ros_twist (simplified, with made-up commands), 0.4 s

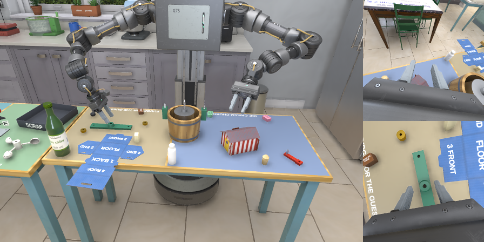R 432 -384 61, -2 42 -91, 100 5 0, 55. L 563 253 230, 74 -35 -57, -43 -90 0, 41. Base. Camera 1457 124 702, -85 -10 -52, -12 99 1

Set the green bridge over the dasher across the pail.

right_twist: {linear: {x: 0.002, y: 0.019, z: -0.080}, angular: {x: 0.00, y: 0.00, z: 0.00}}
right_gripper: {position: 0.055}
left_twist: {linear: {x: 0.000, y: 0.000, z: 0.000}, angular: {x: 0.00, y: 0.00, z: 0.00}}
left_gripper: {position: 0.041}
cmd_vel: {linear: {x: 0.000, y: 0.000}, angular: {z: 0.000}}
